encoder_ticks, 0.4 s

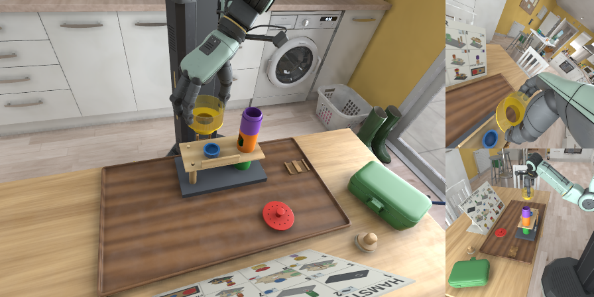R joints 36 1 120 -31 -96 45, 384 -339 300, 0 -2 -100, -3 -100 2, 83, tips 19 6 149, 32 108 150, 8 107 150, -13 51 67. Torso joints 824. Base. Camera 748 -624 659, -49 48 -73, 63 77 9
2461,2061,3414,1699,953,2562,83,19,6,149,32,108,150,8,107,150,-13,51,67,824,0,0,2048

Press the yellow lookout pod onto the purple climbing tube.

2307,2038,3527,1662,832,2567,68,22,52,142,29,83,148,8,84,146,-13,51,67,824,0,0,2048
